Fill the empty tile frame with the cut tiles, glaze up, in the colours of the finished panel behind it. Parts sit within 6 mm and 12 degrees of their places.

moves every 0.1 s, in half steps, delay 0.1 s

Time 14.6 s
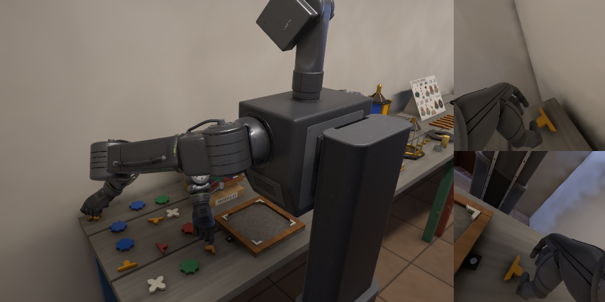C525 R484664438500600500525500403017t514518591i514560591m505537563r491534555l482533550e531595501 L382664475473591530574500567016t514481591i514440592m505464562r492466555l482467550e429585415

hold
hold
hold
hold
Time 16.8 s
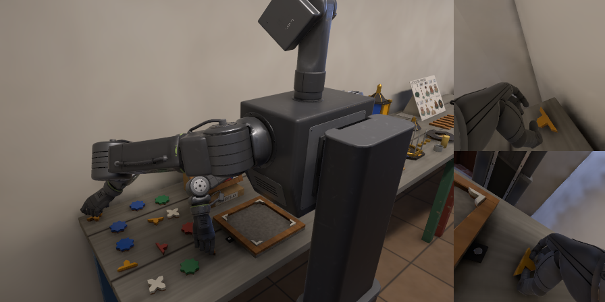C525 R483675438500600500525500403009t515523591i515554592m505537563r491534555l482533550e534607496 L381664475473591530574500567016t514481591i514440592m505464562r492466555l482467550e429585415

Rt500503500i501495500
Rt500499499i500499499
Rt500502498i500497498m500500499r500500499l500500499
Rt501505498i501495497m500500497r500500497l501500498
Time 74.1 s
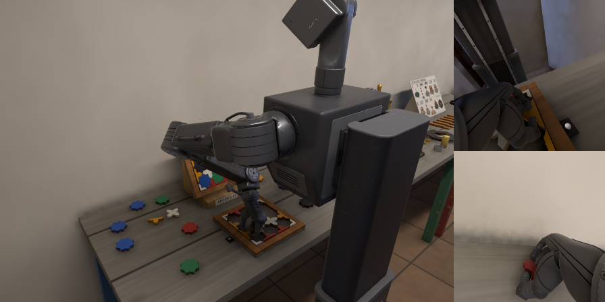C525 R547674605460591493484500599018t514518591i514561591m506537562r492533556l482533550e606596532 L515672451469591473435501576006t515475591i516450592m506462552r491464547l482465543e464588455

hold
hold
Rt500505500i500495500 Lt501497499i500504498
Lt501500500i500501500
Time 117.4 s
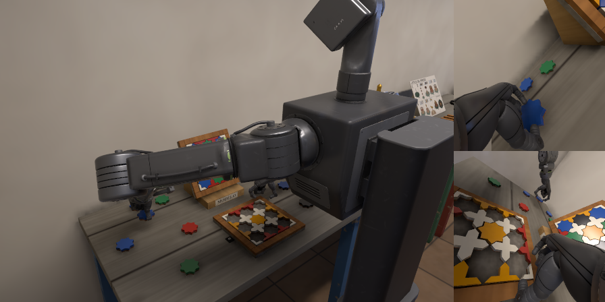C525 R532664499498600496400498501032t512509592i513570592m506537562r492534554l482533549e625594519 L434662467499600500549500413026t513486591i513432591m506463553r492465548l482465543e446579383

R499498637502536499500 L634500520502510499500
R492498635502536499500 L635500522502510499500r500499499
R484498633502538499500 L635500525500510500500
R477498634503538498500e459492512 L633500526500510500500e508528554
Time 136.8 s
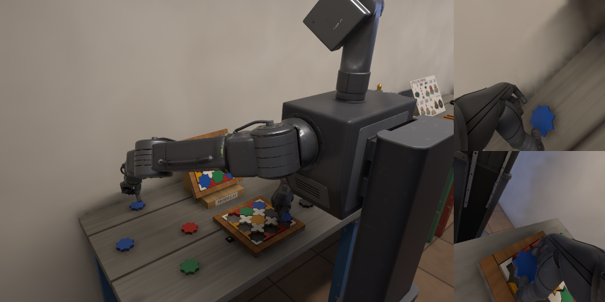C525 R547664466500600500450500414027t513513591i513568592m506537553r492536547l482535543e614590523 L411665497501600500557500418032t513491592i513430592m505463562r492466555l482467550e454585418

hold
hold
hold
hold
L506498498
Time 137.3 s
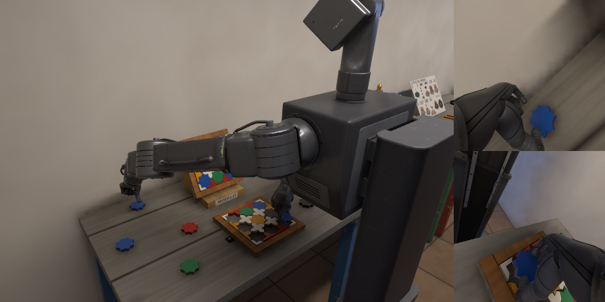C525 R547664466500600500450500414027t513513591i513568592m506537553r492536547l482535543e614590523 L411666497500600500557500418032t513491592i513430592m505463562r492466555l482467550e454586419

R503500500 L508498497
hold
hold
hold
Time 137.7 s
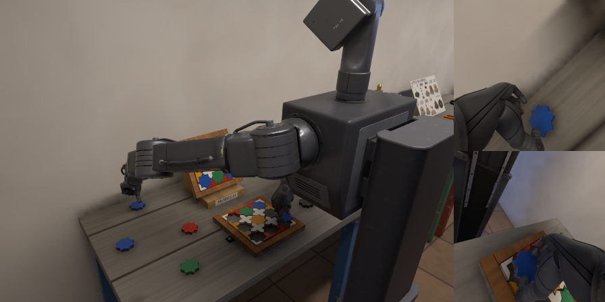C525 R547664467500600500450500414027t513513591i513568592m506537553r492536547l482535543e614590523 L411666497500600500557500418032t513491592i513430592m505463562r492466555l482467550e454586418

R503510500500496500500t499507499e491498502 L504512499t500502501i500498502
R503520500498494501500e490504500 L507528500t500502502
R503524500498492501500e490506500 L507538500
R503522500e493510498 L507536500
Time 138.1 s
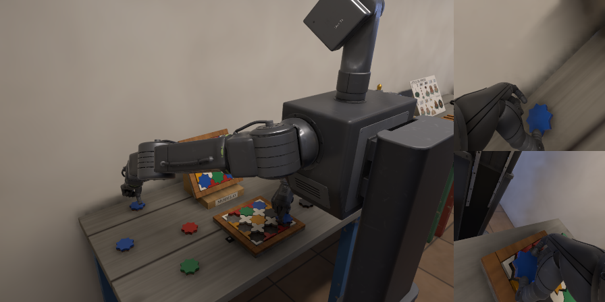C525 R547666467500600499451499413027t513513591i513567592m506537553r492536547l482535543e613590523 L411669497500600500557500418034t513493593i513428594m505463562r492466555l482467550e455587419

R504518499e494506499 L504526499
R503512498 L503518498
R503508498 L503510498
hold
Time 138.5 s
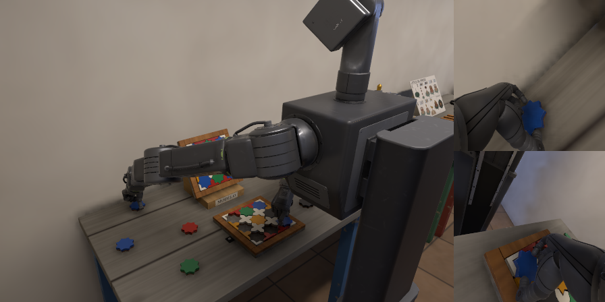C525 R547669467500600499453499412027t512513591i513567592m506537553r492536547l482535543e612591523 L412673497500600500557500418035t513493594i513428594m505463562r492466555l482467550e458592422

hold
hold
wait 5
Rt501504499i501496499 Lt500496497i500505498
Rt501500500i500499500
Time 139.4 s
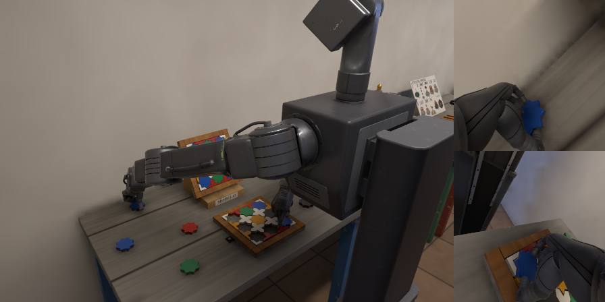C525 R547669467499600499453499412027t512513591i513567592m506537553r492536547l482535543e612591523 L412674497500600500557500418034t513493593i513428594m505463562r492466555l482467550e458593422

Rt499499500i500501500 Lt500495498i500504498
Rt499498500i500502500 Lt500496499i500503499
Rt500497501i500503501 Li500501499
Rt499497501i500502501 L505496496t501495499i501504499m500500498r500500499l500500499
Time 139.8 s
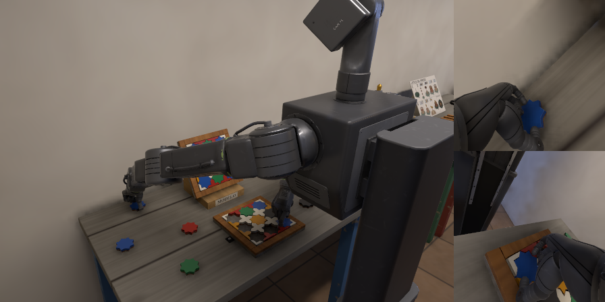C525 R548670467500600499453499412029t512512591i513570592m506537553r492536547l482535543e612591523 L412674497500600500557500418027t512488591i513433591m505463562r492466555l482467550e458593422

Rt499497501 Lm500500497r500500498l500500498
Lt501495499i501505499r500500497
R500492500 L503490498t500494499i500506499m500500497l501500498
R502480499t500498501 L503476498i501507499r500500498l501499498
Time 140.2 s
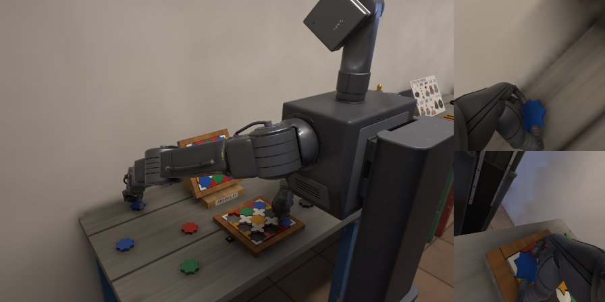C525 R548669467500600499453499412031t511510592i513570592m506537553r492536547l482535543e612591523 L412674497500600500557500418027t514487591i513432591m505463560r492466553l482467548e458592422

R506470505500502503500m500500501r500500501l500500501 L510462497500502500500t500493498i501508498m500500497r500500498e480460490
R515466514500508503500t502499500m500499505l500499503 L526452491e469444481
R528472531500516500500m500500505r500498505l500499502 L551448485500506500500m500500497r500500498l500500498
R545484551500526500500m500500505r500499503l501498504 L577450476500508500500
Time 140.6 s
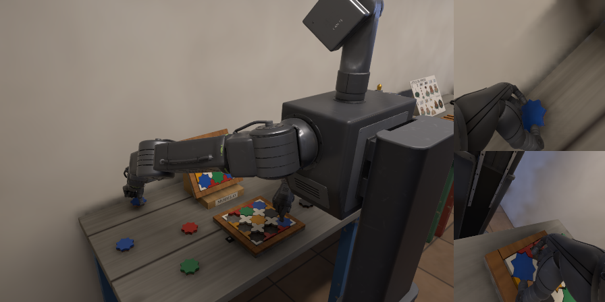C525 R549665469499600499451498413033t512508592i513570592m506537556r492535548l481535544e615589523 L414668497500600500557500418026t514487591i513432592m505463556r492466551l483466546e455587420

R559494571500534500500m500500505l500499502 L602460470500510500500i501508498m500500498r499500498l500500498
R570498585500540500500t500500499r500500502 L621476466499512498500
R575500591500544497500l500500501 L633488464499514498500m500499498r500499498l500499498
R577500595500546497500 L636494465500516500500
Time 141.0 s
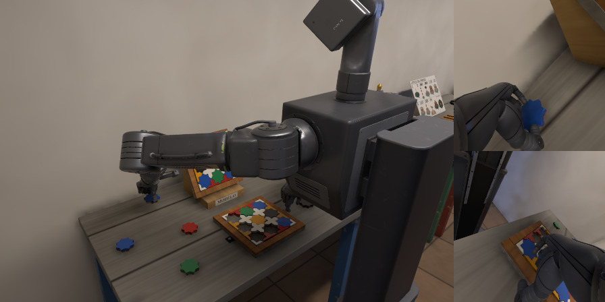C525 R558664481498600499435498424032t513508592i513570592m506537562r492534552l481533547e631584521 L430662492500600500552500414026t514487591i513432592m506463554r492466549l482466544e449577410

R575500591502544499500r500500502l501500501 L636496465500516500500
R568500586502542499500l500500501 L633498464500516500500e497512475
R557502570502534499500r500500502l500500501 L634498463500516497500t499494499r499499499e498508484
R544506552502526499500l500500501 L634500463500516497500
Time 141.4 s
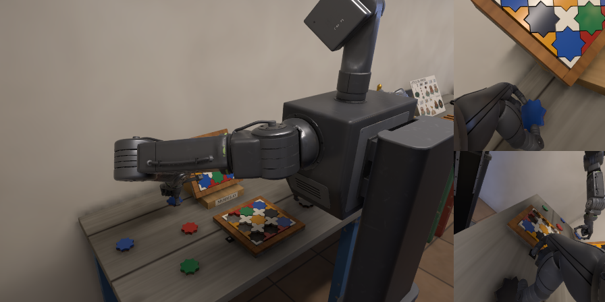C525 R570664496499600499418499443032t513508591i513570592m506537562r492534554l482533548e648578513 L452662486499600500544500410027t514487591i513432592m506462553r492465547l482465543e447579403

R529510533502516499500l500500501 L634502463499514498500
R516510518 L633500464499514498500
R509508508500504500500 L633500464500514500500
R504504502500502500500l501500501 L633500464500516500500e512530523
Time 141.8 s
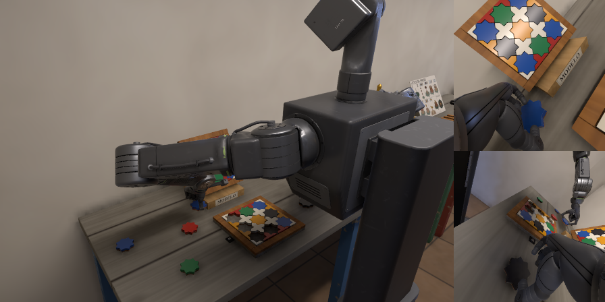C525 R575665502499600500413499451032t513508591i513570592m506537562r492534555l482533549e653576510 L475662480499600500536500407027t513487591i513433592m506462553r491465547l482465543e447582402

R502502499 L628500465500516500500e514530529
L617498466499514498500e516526535
L597500473500510497500e517526533
L572504479500508497500
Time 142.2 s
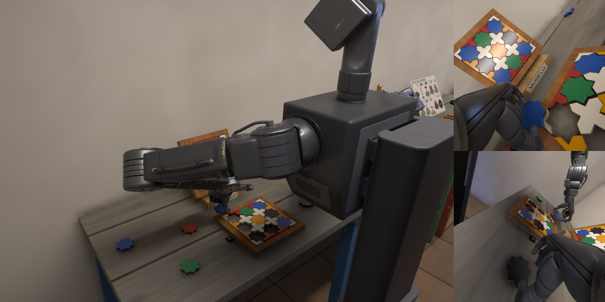C525 R576666502499600500412499452032t513508591i513570592m506537562r492534555l482533550e653577510 L496662475499600500528500404027t513487591i513433592m506462553r491465547l482465543e450587406

L547508486
L526510491500504500500
L512508493
hold
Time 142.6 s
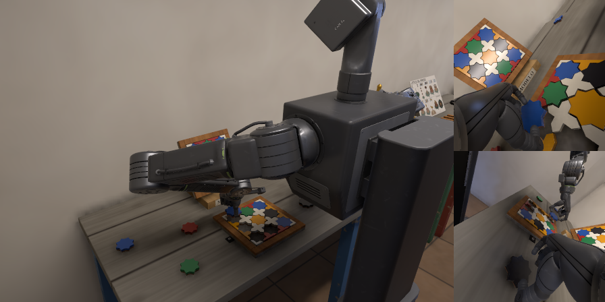C525 R576666502499600500412499452032t513508591i513570592m506537562r492534555l482533550e653577510 L504663473500600500525500403027t513487591i513433592m506462553r491465547l482465543e452590409

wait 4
R499498498 L499500498
R498498497 L496500498
hold
L498500497
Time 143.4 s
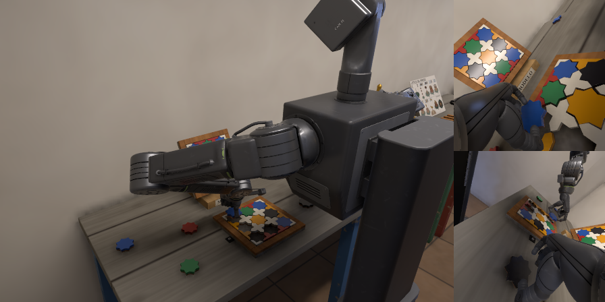C525 R575666502499600500412499452032t513508591i513570592m506537562r492534555l482533550e653577510 L504664473500600500525500403027t513487591i513433592m506462553r491465547l482465543e452591409

hold
hold
R499514496t501498502i500502502 L499510498504502495500
R496528495502500499500 L499520498507506492500
R496536495e476514515 L498526497507506492500
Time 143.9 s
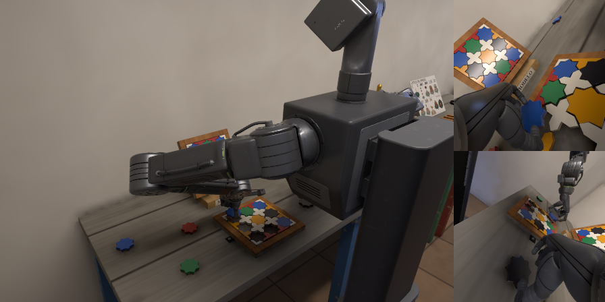C525 R575667502499600500412499452034t513508592i513572594m506537562r492534555l482533550e653577510 L504665473501600501524500403027t513487591i513433592m506462553r491465547l482465543e452591409

R498534497t500499501e478512514 L496526495
R500528497t499500500 L498520497
R500520497t499500500 L499514498
hold
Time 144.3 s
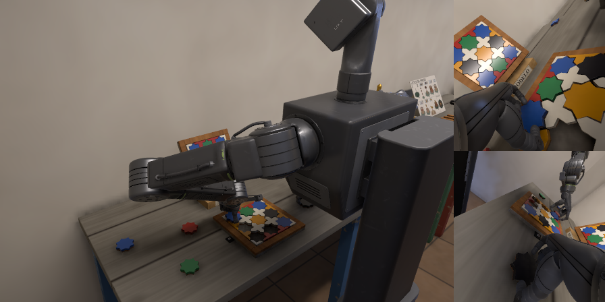C525 R575673502500600500412500452035t513507593i513572594m506537562r492534555l482533550e649579512 L503669473504600503522502402027t513488591i513433591m506462553r491465547l482465543e452593406

hold
R499500498
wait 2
Rt500506497i500495497 L499502498t500496499i501504499
Lt500499500i500500501
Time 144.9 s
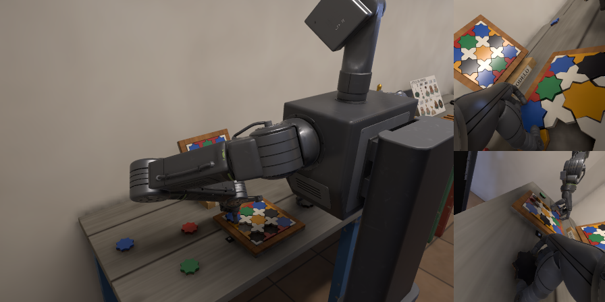C525 R575674502500600500412500452033t513508593i513571594m506537562r492534555l482533550e648580513 L503669473504600503522502402027t513488591i513433591m506462553r491465547l482465543e452594406

Ri500496498 Lt499501500i500499500
Ri500501500 Lt499502501i500498500
Rt500503500i500498500 Lt499503501i500497501
Rt501505499i501495499m500500498r500500498l500500498 Li499498501
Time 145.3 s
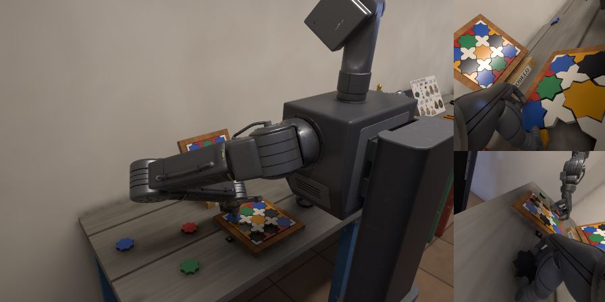C525 R575674502500600500412500452028t513512591i513569592m506537562r492534555l482533550e648580513 L503670473504600503522502402029t513489591i513432592m506462553r491465547l482465543e452594406

Rt501507499i501493498m500500497 Lt499503500
Rr500500497 Lt499502500i500500499
R500492497t500507499i501493498m500500497l500500498 L500494497
R500478497r500500498 L500480497t500501501
R492464493m500500497r500500498l501500498 L492470493500502500500m500500501r500500501l500500501
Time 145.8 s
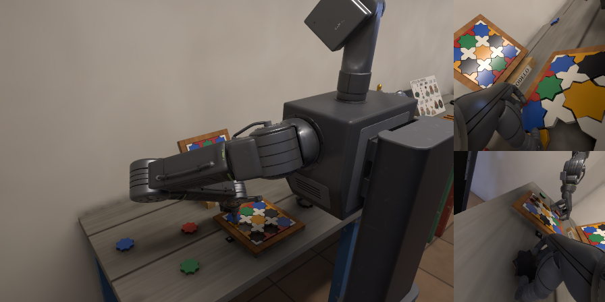C525 R575674502500600500412500452027t513513591i513568592m506537559r492534552l482533548e649580512 L503670473504600503522502402032t512491591i513430592m506462553r491465547l482465543e452594406

R479454485500502500500r500500498l501501498 L479466488500506500500t501500500m500501504r500500503l500500502
R457450469500504500500 L455472483497510500500m500500505r500501503l500501502e477452469
R434452454500508500500m500500498r500500498l500500498 L429482475497516500500m500500505r500501505l501502505e473442450
R414462437500510500500 L406492467493520500500m500500505l500501503e473432443
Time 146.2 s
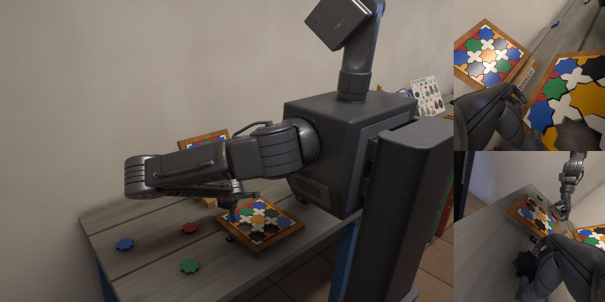C525 R572667500500600500412500453027t513513591i513568591m506537556r492534550l483534545e650578512 L500665471504600502519502402032t512491592i513430591m506463556r491465549l482465544e450589403

R397476427500512500500 L389496460490526500500m500501504l500500503e476430433
R388488419500512500500m500501498r499501499l500501499 L381496456488528501500m500501503r500500502l500500501e483438433
R382494418500512503500 L376496457488528501500l500500501e487444432
R382496418500514503500 L376498457491528502500r500500502l500500501e493452443
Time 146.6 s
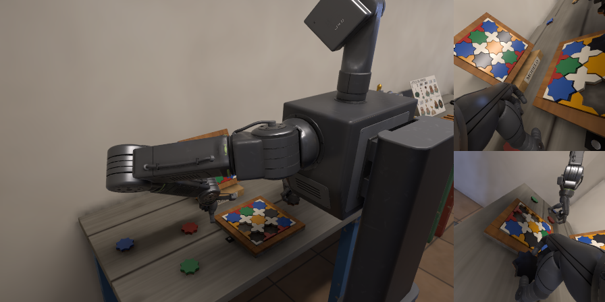C525 R556663489501600500409501458027t513513591i513568591m506537554r492534549l482534544e639583518 L483664465503600497505496400032t513491592i513430591m505464561r491466553l482467548e445578392

R382498418500514503500r500501499l500501499 L376498457494530502500e496452461
R388498421501514502500 L382496458497528502500l501500501e496442488
R397498427501512502500 L390496462500526503500e498454487
R406500433500512503500 L394496467502522503500
